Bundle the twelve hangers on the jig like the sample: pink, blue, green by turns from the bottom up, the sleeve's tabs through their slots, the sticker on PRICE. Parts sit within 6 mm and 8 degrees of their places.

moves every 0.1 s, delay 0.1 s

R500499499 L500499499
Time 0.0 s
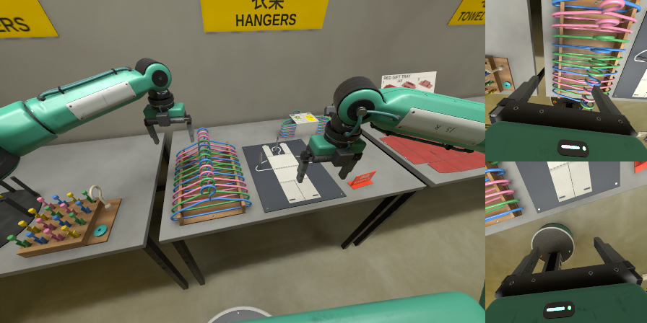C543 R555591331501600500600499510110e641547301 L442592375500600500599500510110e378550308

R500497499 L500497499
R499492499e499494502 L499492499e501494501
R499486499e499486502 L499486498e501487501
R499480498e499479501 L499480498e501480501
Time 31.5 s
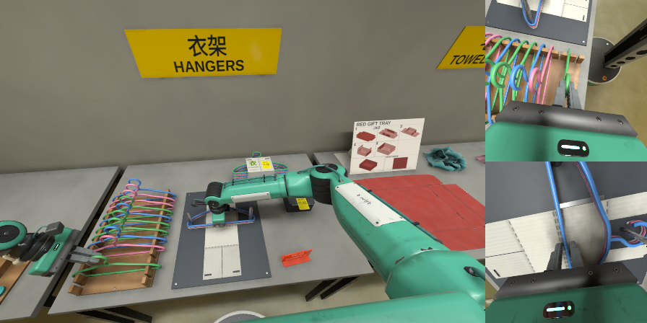C543 R478684347502600502490498599017e564599333 L389649300557582507511501401005e339558217

R497458495503500501500e502477508 L504454498
R493454491507500501500e500475508 L507446499e504490485
R488459486512500501500 L513444501
R483466482516500501500 L520446503499500499500
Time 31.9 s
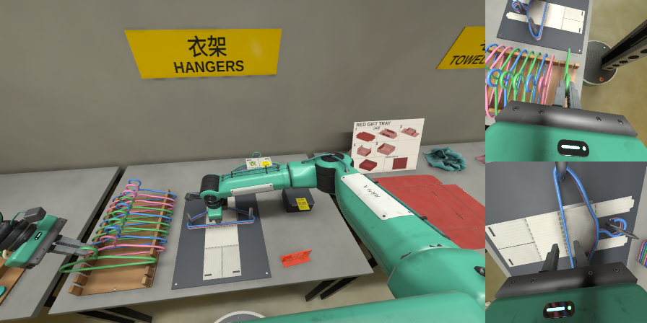C543 R475667345500600510490490599030e566591336 L391630300557582508511501401005e340552211

R480470481518500502500 L524449508498500499500
R479470480518499502500 L524453516496500499500
R479470480518500502500 L520464530491500498500
R480470481518500502500 L515477543487500498500
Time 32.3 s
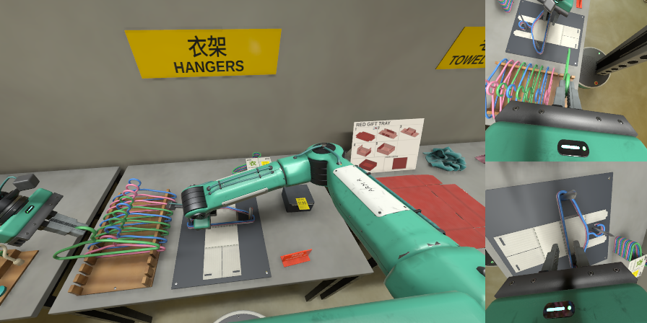C543 R467654338498594535490465593030e558584338 L400609305557582504511497401005e340554213

R479471481518500502500 L510489551485500498500
R481471481518500501500 L507496552485500498500
R483473481516500501500 L507499552484500498500e515528576
R487478485512499501500 L508500550484500499500
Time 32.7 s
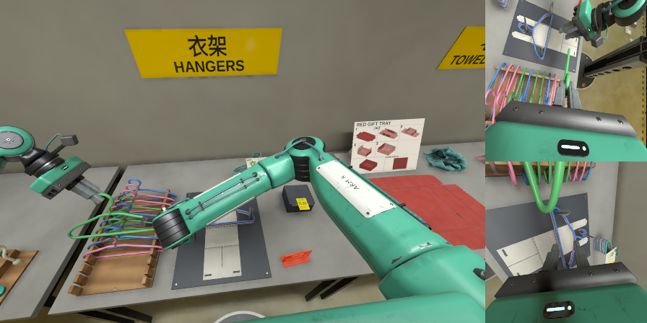C543 R458642329495581558491441581030e544578337 L403605326560579485510474404005e341570242

R494487491507500501500 L515502549484500499500
L524505546483500499500
L535510538483500499500
L544513529484500498500
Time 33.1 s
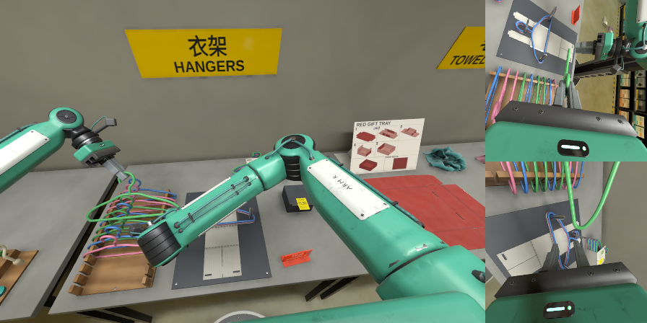C543 R455637326495576565492435575030e536576336 L410606347561571465509450414005e352578273

L550515518486499498500e532513540
L552516510488499499500e530512533
R500498498 L553516507489500499500e531514530
Re500497501 L552516507489500499500e534516529
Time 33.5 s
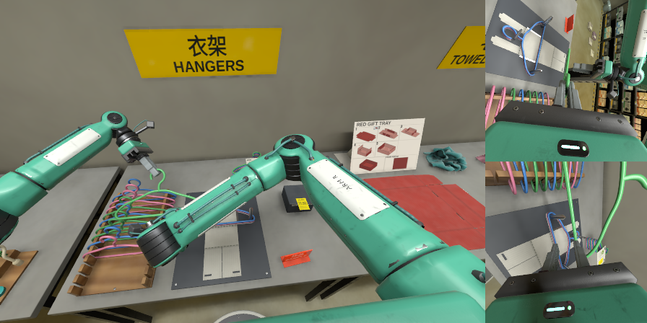C543 R455637326495576565492435575030e536576335 L431613354563561452508433426005e365584291

L546514506490499499500e531514525
L537511504492499499500e525510518
L522506501
L508501499499500500500
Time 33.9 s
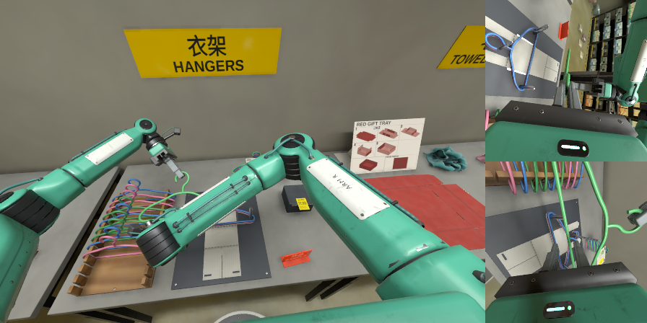C544 R454637326495576565492435575030e535575335 L449618357564553444507424436005e377589300

hold
hold
hold
hold
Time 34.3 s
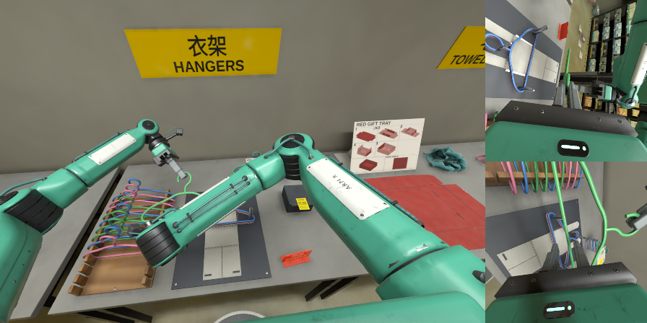C543 R454637326495576565492435575030e535575336 L449618357564553444507423436005e378590301

R502500499
R502500499
hold
hold
R496504506500499501500
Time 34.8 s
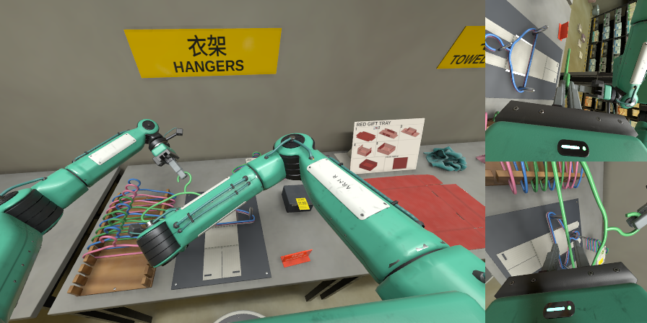C543 R455637326495576565492435575030e535575335 L449618357564553444507423436005e378590301

R492509513
R493512515500499500500
R496511512
R499507506
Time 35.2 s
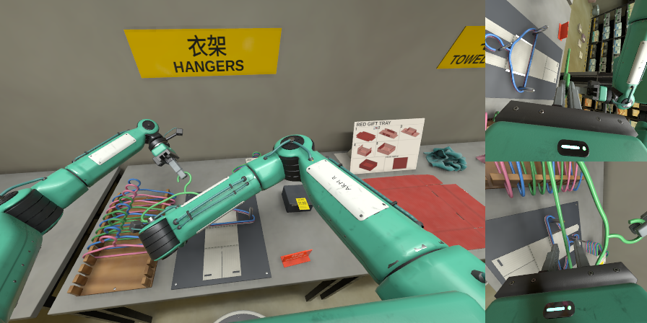C543 R452641331494576565491435575030e535576335 L449618357564553444507424436005e378590301

R501501501500500501500
hold
R501499499500500500470
R501499499500500500500
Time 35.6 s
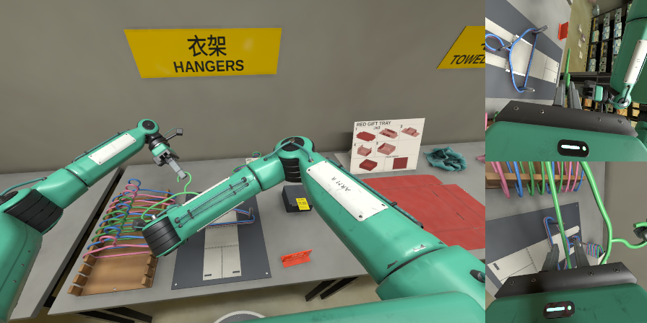C543 R452643332493576565491435575030e536577335 L449618357564553444507424436005e378590301

hold
hold
L501499499500500500516
hold
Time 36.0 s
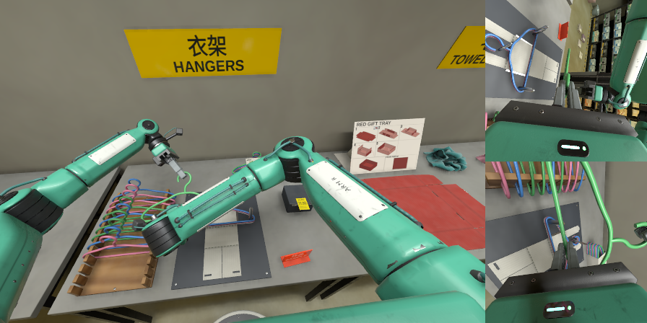C543 R452643332493576565491435575006e536577335 L449618357564553444507423436005e378590301

hold
hold
R501500499 L500498500
R504504497498500500500 L492492505501500500500
R508509495496500500500 L481487509502500500500
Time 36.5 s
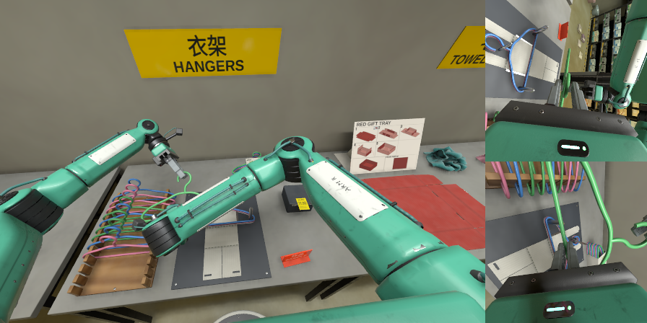C543 R451643332493576565491435575006e536577335 L449618357564553444507423436021e378590301

R512510500492500499500 L468491503507500501500
R515508506490500499500 L460499491512500502500
R515507508489500499500 L455505482516500502500e464494467
R516507507489500499500 L456508476517500502500e462494461
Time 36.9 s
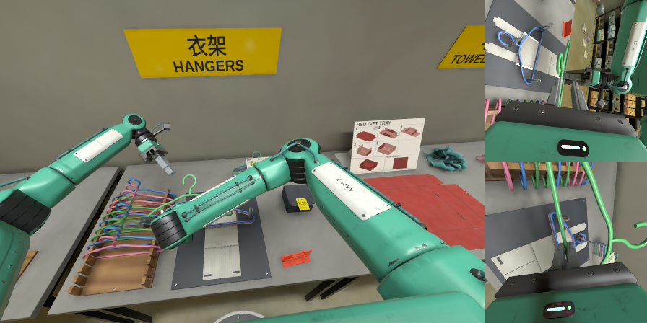C544 R455647333494582556490443582006e542580336 L436616358563559449508430429021e372587297

R516507508488500499500 L459510475516500502500e465495458
R516507509488500499500 L460510475516500502500
R516506510489500499500e519500502 L459510476516501502500
R516506509489500499500e519499502 L458509476517501502500
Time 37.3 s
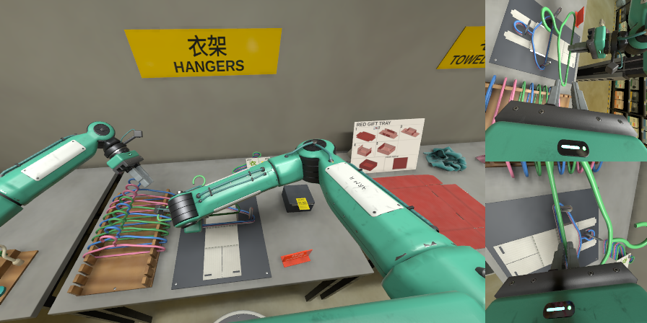C543 R462651337496591541489459590006e552581338 L418620349562571466510450414021e356584278

R516506508489500499500 L458509476517500502500
R516507508489501498500 L458509475517500502500
R515506508489500498500 L459509475516500502500
R516506509489500499500 L460511476516500502500
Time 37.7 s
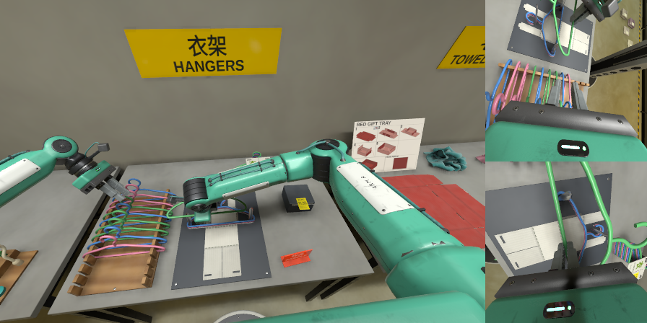C543 R469654341498597526489474596006e560581338 L399625339560579485510473404021e345580256

R516506509489500499500 L462518478515500502500
R516506508489500499500 L466524481513500502500
R513505507490500499500 L478528487509500501500
R511503506492501499500 L489528492505500501500
